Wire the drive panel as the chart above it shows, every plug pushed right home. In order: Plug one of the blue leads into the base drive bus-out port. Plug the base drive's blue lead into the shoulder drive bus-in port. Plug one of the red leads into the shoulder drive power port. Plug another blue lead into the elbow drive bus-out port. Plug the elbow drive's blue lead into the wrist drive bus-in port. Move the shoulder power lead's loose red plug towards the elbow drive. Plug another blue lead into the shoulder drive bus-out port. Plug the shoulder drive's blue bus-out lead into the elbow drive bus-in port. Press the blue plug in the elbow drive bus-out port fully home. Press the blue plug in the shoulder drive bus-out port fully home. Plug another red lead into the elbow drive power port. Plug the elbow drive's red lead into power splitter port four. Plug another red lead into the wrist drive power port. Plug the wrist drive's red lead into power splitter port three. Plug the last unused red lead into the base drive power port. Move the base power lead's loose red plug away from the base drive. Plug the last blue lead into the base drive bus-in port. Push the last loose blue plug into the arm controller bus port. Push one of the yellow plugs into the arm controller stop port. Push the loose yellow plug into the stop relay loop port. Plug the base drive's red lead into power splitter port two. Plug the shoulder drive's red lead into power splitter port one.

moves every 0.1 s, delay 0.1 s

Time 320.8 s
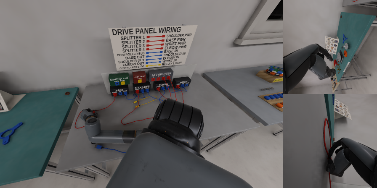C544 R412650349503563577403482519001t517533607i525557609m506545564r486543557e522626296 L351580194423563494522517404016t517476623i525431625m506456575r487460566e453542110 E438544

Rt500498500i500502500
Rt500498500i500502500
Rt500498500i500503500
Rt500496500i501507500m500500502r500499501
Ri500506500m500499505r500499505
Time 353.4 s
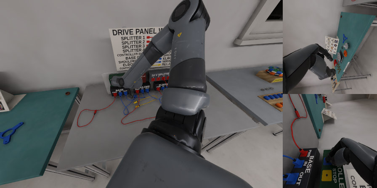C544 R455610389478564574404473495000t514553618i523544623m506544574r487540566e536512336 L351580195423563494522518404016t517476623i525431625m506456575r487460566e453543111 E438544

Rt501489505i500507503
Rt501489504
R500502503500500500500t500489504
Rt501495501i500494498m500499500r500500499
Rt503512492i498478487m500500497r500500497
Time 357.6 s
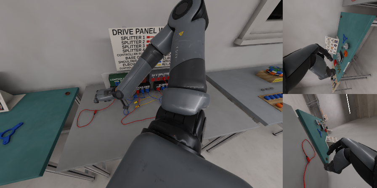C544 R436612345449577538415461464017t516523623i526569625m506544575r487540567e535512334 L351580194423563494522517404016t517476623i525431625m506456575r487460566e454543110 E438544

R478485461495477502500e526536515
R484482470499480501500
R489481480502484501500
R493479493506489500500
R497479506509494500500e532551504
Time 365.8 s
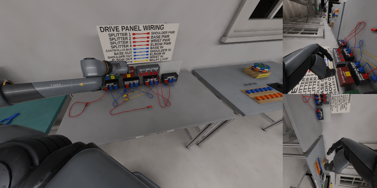C544 R646580280569563536467482593017t516523623i526569625m506544575r487540567e605570155 L473580378496563577403517481016t517476623i525431625m506456575r487460566e386543278 E530544

hold
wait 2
L493515500500508499500
L487528501499514499500
L486525502500513499500
L492515502500509499500
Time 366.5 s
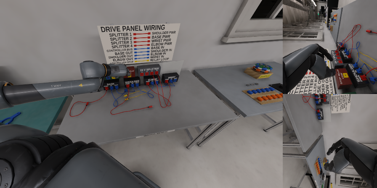C544 R646580279569563536468482593017t516523623i526569625m506544575r487540567e604570154 L471586378505564577402518491016t517476623i525431625m506456575r487460566e385543276 E530544

L494511502500507500500
L495510501500506500500e499503499
L495510499499506500500e499508500
L494510500499507500500e499513501
L495510500500507500500e498519500
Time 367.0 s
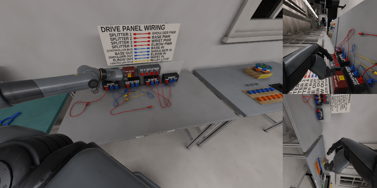C544 R646581279569563536468482593017t516523623i526569625m506544575r487540567e604570154 L468593378516563576402519505016t517476623i525431625m506456575r487460566e384545275 E530544

L495509500500507500500e498524499
L496509500500508500500
L490519501499513500500
L484531503498521499500
L481540504498526498500
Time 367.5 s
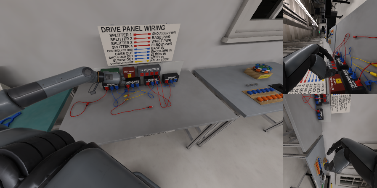C544 R646581279569563536468482593017t516523623i526569625m506544575r487540567e604570154 L465600378529563572404520521016t517476623i525431625m506456575r487460566e384560276 E530544

L480545504498525498500e517539524
L480547504498519499500e516528522
L481547505499509500500e513522515
L483543508e512519511
L484538514e514518513
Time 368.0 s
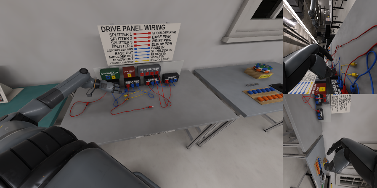C544 R646580279569563536468482593017t516523623i526569625m506544575r487540567e604570154 L457623379555563554419524554016t517476623i525431625m506456575r487460566e392581284 E530544

L487530519e516515518
L491520521e515509520
L495511517
L498504508
L499501501500500500500
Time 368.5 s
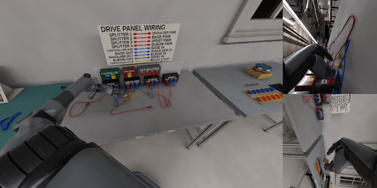C544 R646580279569563536468482593017t516523623i526569625m506544575r487540567e604570154 L452637388555564554419524554016t517476623i525431625m506456575r487460566e400587293 E530544

hold
hold
L508509501500498500500t500496500i500504500
L515518502500497500500t500491498i499510497m500500499
L513520501500497500500t500499500i500502500m500499500
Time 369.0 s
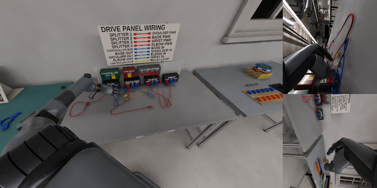C544 R646580279569563536468482593017t516523623i526569625m506544575r487540567e604570154 L453639389554564555419524553014t517475623i525432625m506456575r487460566e401589294 E530544

L506516500t500497499i500504499m500500499
L501510500t502483495i499517494m500500498r500500498
Lt500500501i500501500m500500501r500500501
Lt501489497i499510496m500500499r500500499
Lt499509503i501489504m500500501r500500501
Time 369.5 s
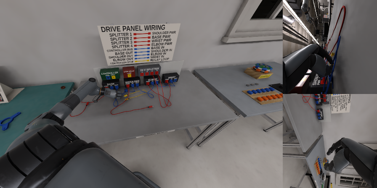C544 R646580279569563536468482593017t516523623i526569625m506544575r487540567e604570154 L456646389553564556417524551000t518463621i524445622m506456574r487460565e404593294 E530544

Lt499508502i501491503m500500501
Lt499510502i501489503r500500501
L499500500t499503500i500497500
L498501500
Lt500499500i500501500
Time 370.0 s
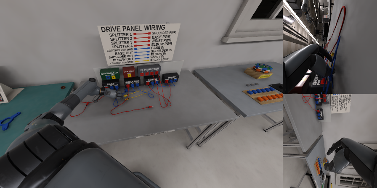C544 R646580279569563536468482593017t516523623i526569625m506544575r487540567e604570154 L456646389553564556417524551011t517472623i525435625m506456575r487460566e403592294 E530544

hold
hold
hold
L500499500t501499500i500502500
Lt501496499i500505499m500500499
Lt500498500i500502500m500501500
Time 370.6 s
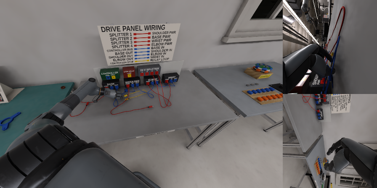C544 R646580279569563536468482593017t516523623i526569625m506544575r487540567e604570154 L455646389553564556417524551008t517471623i525437625m506456575r487460567e404593294 E530544

Lt500496500i500504500m500501500
Li500504500m500500501
Lt500497500i500505500
Lt500497500i500505500
Lt500497500i500505500
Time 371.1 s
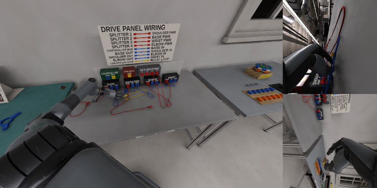C544 R646580279569563536468482593017t516523623i526569625m506544575r487540567e604570154 L455646389553564556417524551000t517466623i524443625m506456575r487460567e403592294 E530544

Lt500496500i500505500
Lt500496500i500505499
Lt500496500i500506499
Lt500495500
Lt500494499i500506498
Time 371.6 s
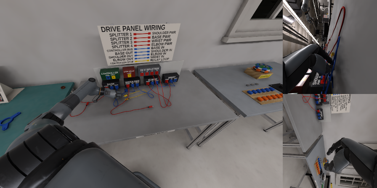C544 R646580279569563536468482593017t516523623i526569625m506544575r487540567e604570154 L455646389553564556417524551000t517463624i524448625m506456575r487460567e404592294 E530544

Lt500495499i500503499
Lt500491497i499509497m500500498r500500499
Lt501485495i499515494m500500497r500500497
Lt502482493i499519491m500500497
Lm500500497r500500497
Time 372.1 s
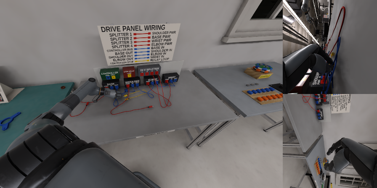C544 R646580279569563536468482593017t516523623i526569625m506544575r487540567e604570154 L455646389553564556417524551000t517462624i524449625m506456573r487460565e404592294 E530544

Lm500500497r500500497e504508496
L500499500m500500497r500500497e509517493
Li499517492m500500497r500500497e514523492
L499500500m500500497r500500497e517524493
L498499500500499500500m500500497e517521494
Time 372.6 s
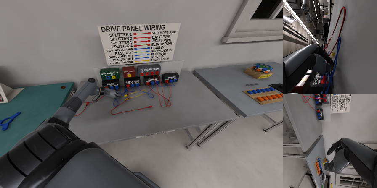C544 R646580279569563536468482593017t516523623i526569625m506544575r487540567e604570154 L456646389553564556418524551000t517461624i524449625m506456568r487460560e407598292 E530544

L497489497m500500497r500499498e507511492
L495479494m500500497
L493472490500498501500m500499498r500499499
L491469487500495501500m500499498r500499499
L490468485500487500500r500499499
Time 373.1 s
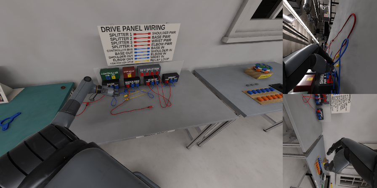C544 R646581279569563536468482593017t516523623i526569625m506544575r487540567e604570154 L453637386551564557416523549000t517461624i524449625m506455564r487458557e408603287 E530544

L489470483500479499500r500499499
L487473480500473499500
L484475479501470500500e484494441
L482478479501468500500
L480482480501467499500
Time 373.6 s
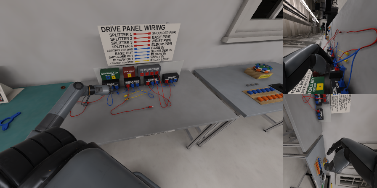C544 R646580279569563536468482593017t516523623i526569625m506544575r487540567e604570154 L444622377520565574403523507000t517460623i524450625m506455563r486457556e399601262 E530544

L476488483501466499500e508502452
L472493487501467499500
L469496489502468499500
L468500490501470500500
L468505490500475501500
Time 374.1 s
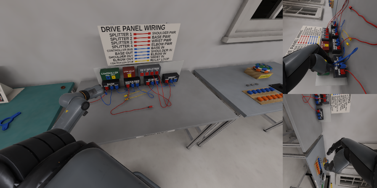C544 R646580279569563536468482593017t516523623i526569625m506544575r487540567e604570154 L428617369476564573416525451000t517460623i524450625m506455563r486457556e406606238 E530544

L471510489500481501500
L483520488500489500500e522507485
L497530488e507496481
L506533486e501491479
L511532484e502490479
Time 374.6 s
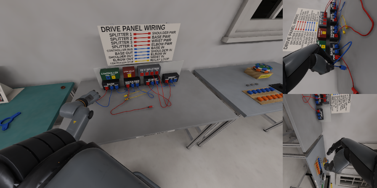C544 R646580279569563536468482593017t516523623i526569625m506544575r487540567e604570154 L419626362460564566430524433000t517460623i524450625m506455563r486457556e420613229 E530544

L513530483e504491481
L514530483e507493482
L513529483e513497484
L511528484e517500486
L509523488e515501490
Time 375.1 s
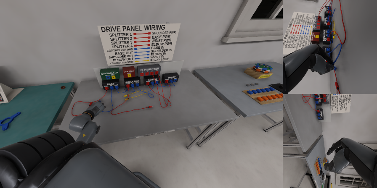C544 R646580279569563536468482593017t516523623i526569625m506544575r487540567e604570154 L426642353459563566429524433000t517460623i524450625m506455563r486457556e424609219 E530544

L506517491499500500500e511500493
L504509495e506500497
Le501500499
L500500500500500500500
hold
hold
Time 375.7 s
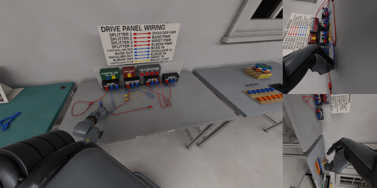C544 R646580279569563536468482593017t516523623i526569625m506544575r487540567e604570154 L429648350460564565429524433000t517460623i524450625m506455563r486457556e429610215 E530544

Lt501489496i499511495m500501503r500501502
Lt500499499i500500499m500502507r500501505
Lt500506500i501492500m500500508r500502509
Lt500507500i501491500m500499507r500502508
Lt501507501i501492500m500500505r500501505
Lt500503500i500497500
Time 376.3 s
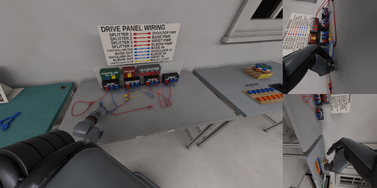C544 R646580279569563536468482593017t516523623i526569625m506544575r487540567e604570154 L429648350460564565429524433000t517465623i524443625m506456572r487460565e429610215 E530544

Lm500500502
Lt499503500i500497500
L500499500t500504500i501496500
L500498500i500497500
L500495500t500505500i500495500
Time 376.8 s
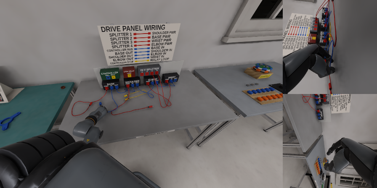C544 R646580279569563536468482593017t516523623i526569625m506544575r487540567e604570154 L429648350460564565429524433007t517470623i525437625m506456575r487460566e429610215 E530544

L500491500t500503500i500497500
L500485500t500504500i500496500
L500479501e489494500
L498474504500502501500
L495474510499505502500
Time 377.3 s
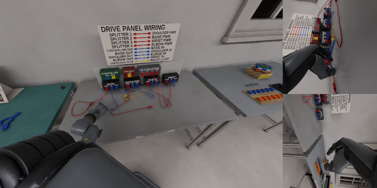C544 R646580279569563536468482593017t516523623i526569625m506544575r487540567e604570154 L428641350459564566429524433015t517475623i525432625m506456575r487460566e426608215 E530544

L491480522499507502500
L486488532499508502500
L485495534500508503500
L486500531500507502500
L490506522500505501500
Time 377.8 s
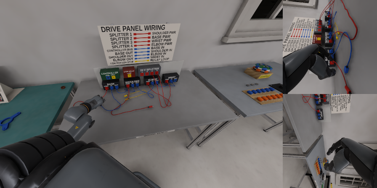C544 R646580279569563536468482593017t516523623i526569625m506544575r487540567e604570154 L423632362465563569421520442016t517476623i525431625m506456575r487460566e405601229 E530544

L494509513500503501500
L497508506
hold
hold
hold
